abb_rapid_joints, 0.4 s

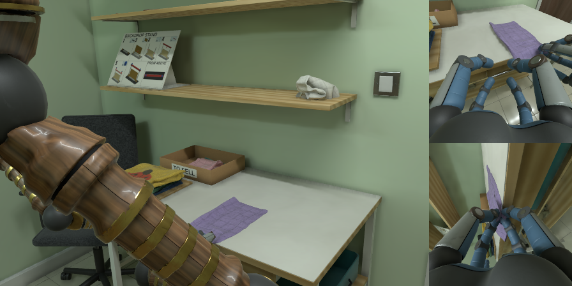R joints 58 48 -133 107 -48 -61 -33, 670 -79 8, 95 18 -24, -30 66 -69, 3, tips 0 -11 178, 13 2 178, 0 12 178, -10 -1 178. L joints 55 71 -144 120 -44 -59 -111, 615 120 40, 86 -38 -34, -6 -74 67, 49, tips 0 34 179, 35 0 179, 0 -35 179, -35 0 179. Torso joints 333. Base. Camera -99 -731 617, 76 59 -28, 61 -79 -4
T_ROB_R: MoveAbsJ [58.3,48.3,-132.7,106.8,-48.1,-61.2,-33.1], vmax, fine, tool0;
T_ROB_R: g_MoveTo 2.8;
T_ROB_R: Set_thumb [0.0,-10.8,177.9];
T_ROB_R: Set_index [13.2,1.6,177.9];
T_ROB_R: Set_middle [0.2,11.6,178.2];
T_ROB_R: Set_ring [-9.8,-1.4,177.6];
T_ROB_L: MoveAbsJ [55.5,71.0,-144.0,119.7,-44.1,-58.7,-110.9], vmax, fine, tool0;
T_ROB_L: g_MoveTo 49.3;
T_ROB_L: Set_thumb [0.0,34.3,178.9];
T_ROB_L: Set_index [34.8,0.0,179.0];
T_ROB_L: Set_middle [0.1,-34.6,179.2];
T_ROB_L: Set_ring [-34.8,0.0,179.2];
Set_torso [332.7];
Set_base [0.0,0.0,0.0];

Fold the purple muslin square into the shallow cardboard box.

T_ROB_R: MoveAbsJ [58.4,49.5,-133.2,107.0,-48.3,-59.5,-32.5], vmax, fine, tool0;
T_ROB_R: g_MoveTo 0.0;
T_ROB_R: Set_thumb [0.0,11.0,163.1];
T_ROB_R: Set_index [-18.5,0.4,155.0];
T_ROB_R: Set_middle [0.3,-21.2,154.3];
T_ROB_R: Set_ring [21.0,0.5,154.6];
T_ROB_L: MoveAbsJ [53.9,70.1,-143.3,119.2,-43.2,-59.1,-111.8], vmax, fine, tool0;
T_ROB_L: g_MoveTo 49.2;
T_ROB_L: Set_thumb [0.0,34.4,178.8];
T_ROB_L: Set_index [35.0,0.0,179.0];
T_ROB_L: Set_middle [0.1,-34.7,179.1];
T_ROB_L: Set_ring [-34.1,0.0,179.1];
Set_base [-0.2,-0.1,0.0];
